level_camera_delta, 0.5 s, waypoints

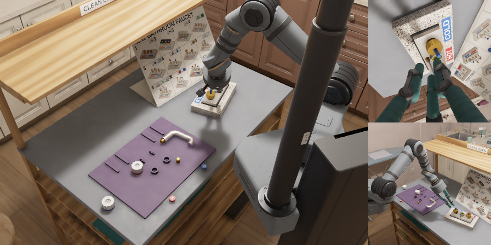R 132 936 1168, 8 81 58, -100 8 3, 21. Base. Camera 1072, 0 70 72, 100 0 0

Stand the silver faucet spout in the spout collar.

R463495451473409451520 B500500500
